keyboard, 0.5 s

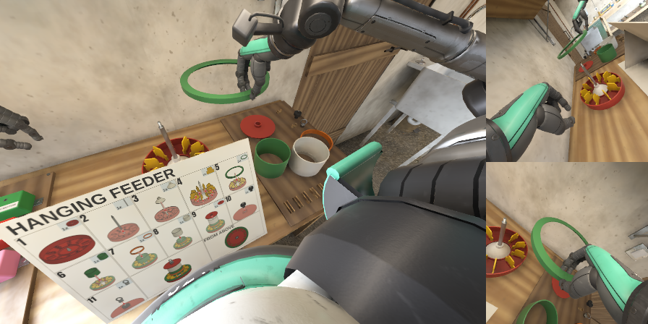R 22 216 384, -6 99 11, -52 -12 84, 14, tips 14 32 124, 24 60 126, 7 61 125, -11 43 56, -22 42 51. L -475 278 260, 25 94 23, -70 34 -62, 5, tips 15 -33 125, 16 -61 126, 6 -44 75, -10 -40 66, -22 -39 60. Base. Head -31 50. Camera 517, 2 80 60, 100 -3 0

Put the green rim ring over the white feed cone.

R> a42 r2 w26 i1 q35 j1 x14 L> x1
